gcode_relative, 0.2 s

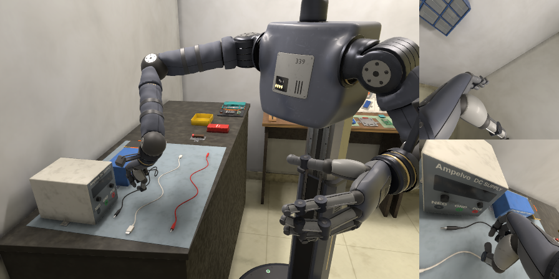R 493 -306 61, 0 1 -100, 14 -99 -1, 5, tips 18 33 106, 18 62 108, 7 44 74, -10 40 66, -21 39 60. L 488 306 378, 60 -80 -5, -78 -60 16, 96, tips 15 12 123, 21 -106 124, 4 -106 125, -13 -107 122, -28 -104 102. Base. Camera 792 524 603, -54 -74 -39, -80 60 -2

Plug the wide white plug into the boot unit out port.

T1 G91 G1 X21.5 Y33.3 Z-7.9 A0.2 B-1.1 C12.6 S5.3
